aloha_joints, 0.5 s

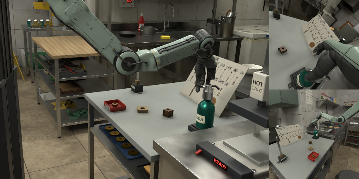R joints -13 38 71 25 -81 -42, 734 249 218, 0 -1 -100, 55 83 0, 97, tips 20 -3 149, 31 114 150, 8 114 150, -13 48 79. Torso joints 753. Base. Camera 256 -1158 663, 11 94 -31, 99 -10 4
[-0.223, 0.668, 1.237, 0.428, -1.421, -0.725, 0.84, 0.020, -0.003, 0.149, 0.031, 0.114, 0.150, 0.008, 0.114, 0.150, -0.013, 0.048, 0.079, 0.753, 0.000, 0.000, 0.000]

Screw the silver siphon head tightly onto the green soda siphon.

[-0.137, 0.669, 1.200, 0.475, -1.424, -0.813, 0.84, 0.019, -0.002, 0.149, 0.031, 0.113, 0.150, 0.008, 0.114, 0.149, -0.013, 0.048, 0.079, 0.753, 0.000, 0.000, 0.000]
